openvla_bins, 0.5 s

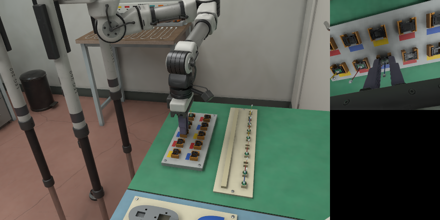R 61 58 909, 9 86 50, -29 50 -82, 18. Base. Camera 1346, -8 -86 -50

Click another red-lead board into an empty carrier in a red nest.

158 97 91 128 128 128 42 128 128 128
